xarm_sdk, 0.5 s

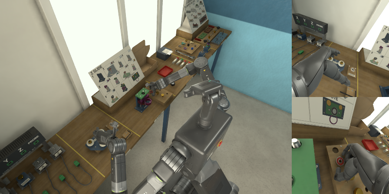R 565 -229 31, 11 15 -98, 83 -56 1, 29, tips 16 16 107, 16 78 107, 6 44 74, -10 40 66, -22 39 59. L 440 303 214, 49 -59 -64, -77 -64 0, 96, tips 15 12 123, 21 -106 124, 4 -106 125, -13 -107 122, -28 -104 102. Base. Camera -135 555 1145, 47 -48 -74, -73 -68 -2
right.set_servo_cartesian([565.2, -228.9, 30.8, 179.5, -11.0, 56.0])
right.set_gripper_position(261)
right.move_thumb(15.6, 16.2, 107.2)
right.move_index(16.0, 77.6, 107.4)
right.move_middle(6.1, 43.7, 74.5)
right.move_ring(-9.8, 40.2, 66.0)
right.move_little(-21.6, 39.3, 59.3)
left.set_servo_cartesian([440.5, 302.5, 213.8, 179.7, -50.0, -49.9])
left.set_gripper_position(850)
left.move_thumb(15.0, 12.0, 123.1)
left.move_index(21.1, -105.7, 124.2)
left.move_middle(4.0, -106.2, 125.3)
left.move_ring(-12.6, -106.9, 121.5)
left.move_little(-28.2, -104.4, 102.2)
base.move(0.0, 0.0, 0.0)

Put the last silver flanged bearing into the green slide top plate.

right.set_servo_cartesian([565.4, -228.3, 24.9, 179.5, -11.0, 56.0])
right.set_gripper_position(209)
right.move_thumb(16.6, 21.5, 105.9)
right.move_index(16.0, 73.6, 107.4)
right.move_middle(5.9, 42.9, 74.0)
right.move_ring(-9.8, 40.5, 65.7)
right.move_little(-21.4, 39.4, 59.3)
left.set_servo_cartesian([440.0, 302.7, 214.0, 179.7, -50.0, -49.8])
base.move(0.1, 0.2, 0.0)
